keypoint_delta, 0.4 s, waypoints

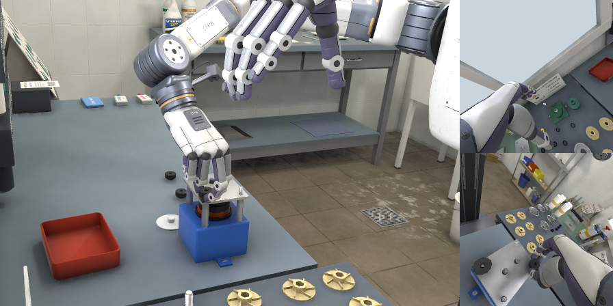R -18 367 727, -1 100 0, 70 0 -71, 17, tips 16 33 123, 23 65 125, 6 64 125, -10 40 63, -21 39 57. L 64 114 476, 0 100 0, 92 0 40, 96, tips 15 12 123, 21 -106 124, 4 -106 125, -13 -107 122, -28 -104 102. Base. Camera 505, 2 38 92, 100 -6 0

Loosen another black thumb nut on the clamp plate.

R500500499504500470495500528t501519494i499488497m501489496r500500495l500500497 L500500499499501501499501501 B500500500
